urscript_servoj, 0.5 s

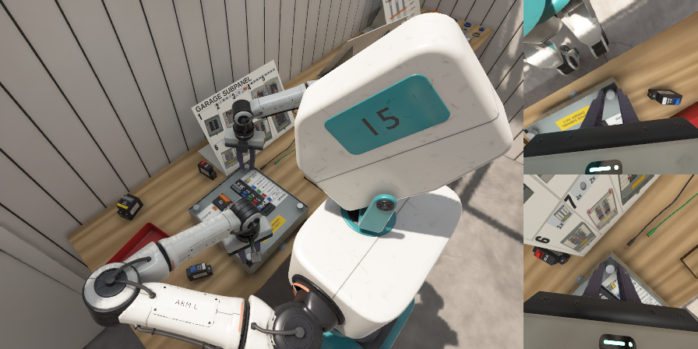R joints 99 21 -109 75 -78 77 -74, 543 -121 88, 0 0 -100, -82 -58 0, 30. L joints 103 37 -109 136 -91 75 78, 289 123 88, 1 0 -100, 34 94 0, 31. Torso joints 348. Base. Camera 20 335 946, 42 -43 -80, -73 -69 -1
servoj([1.7202, 0.3702, -1.9000, 1.3093, -1.3640, 1.3469, -1.2917]) # right
rq_move(195) # right
servoj([1.8012, 0.6427, -1.9031, 2.3708, -1.5843, 1.3087, 1.3542]) # left
rq_move(194) # left
set_torso([0.348])
set_base([0.000, 0.000, 0.0000])

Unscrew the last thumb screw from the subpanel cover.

servoj([1.7625, 0.3572, -1.9770, 1.3082, -1.3005, 1.2967, -0.1193]) # right
servoj([1.8006, 0.6386, -1.9113, 2.3693, -1.5890, 1.3042, 0.1676]) # left
set_torso([0.350])
set_base([0.000, 0.000, 0.0003])
